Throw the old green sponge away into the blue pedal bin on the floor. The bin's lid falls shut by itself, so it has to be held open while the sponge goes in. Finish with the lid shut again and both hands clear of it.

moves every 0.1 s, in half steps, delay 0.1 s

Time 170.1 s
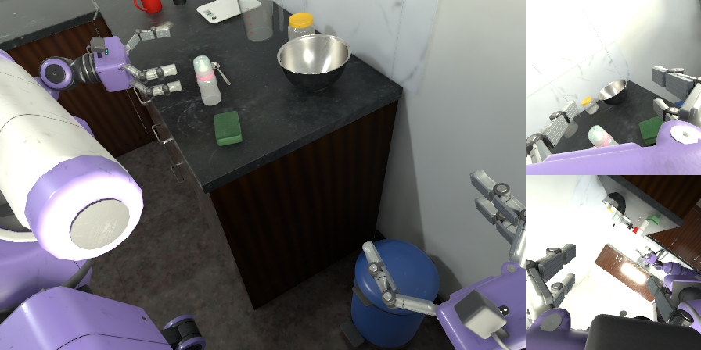C547 R534593315476507597410536475128e501655236 L435601443597507524521530407128e312627382

hold
E493496
E478487
E466481
E468482
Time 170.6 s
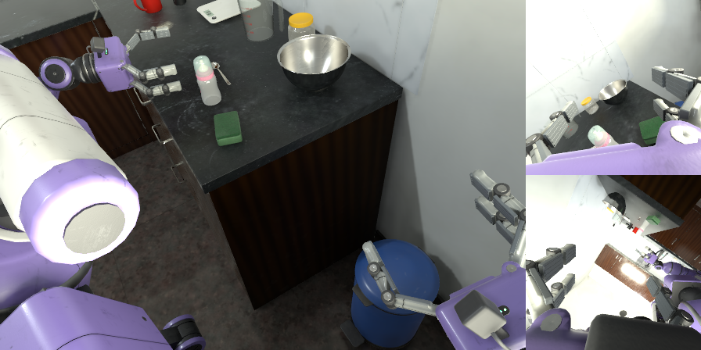C547 R534593315476507597410536475128e501655236 L435601443597507524521530407128e312627382

hold
hold
hold
hold
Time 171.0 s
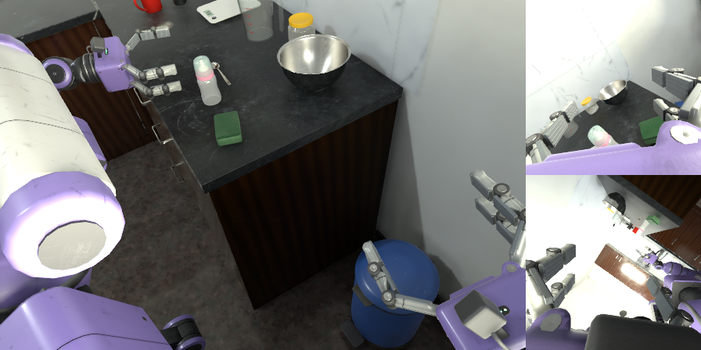C547 R534593315476507597410536475128e501655236 L435601443597507524521530407128e312627382

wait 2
L510502492492506501500
L520506482483514503500
L526512477477518506500
L529518476474520509500
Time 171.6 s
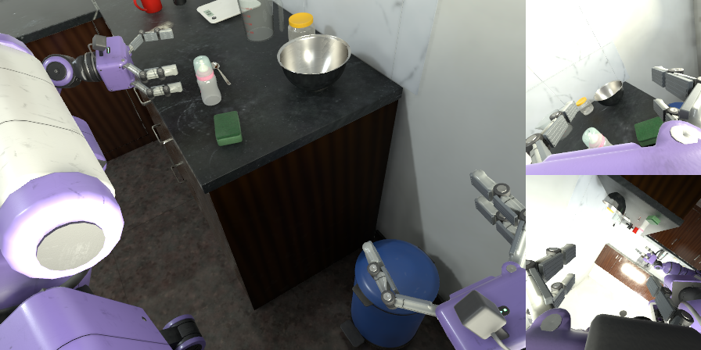C547 R534593315476507597410536475128e501655236 L437602441598509518516524404128e312626384

L529526476472518515500
L524534480473516520500
L516544487478514528500
L509550494483510532500
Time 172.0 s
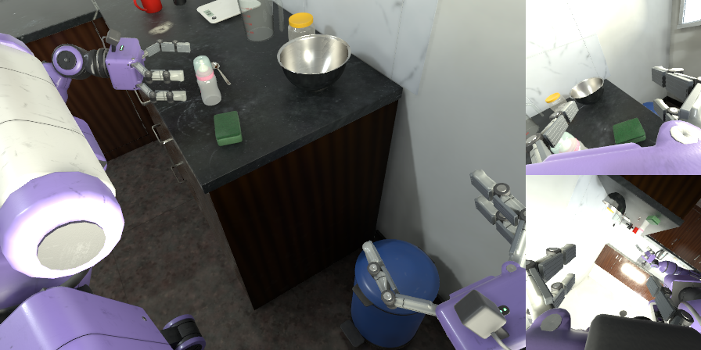C547 R534593315476507597410536475128e501655236 L443607436598521502501505400128e314618393

L503556500486506534500
L498558503490504535500
L493558507495502538500
L489556512498500538500
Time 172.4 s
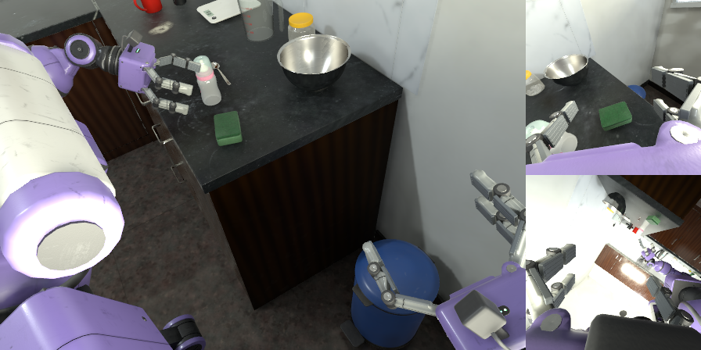C547 R534593315476507597410536475128e501655236 L444621436588547492496492400128e316600404

L489546512501498530500
L491534509501498523500
L495516504
L499504502
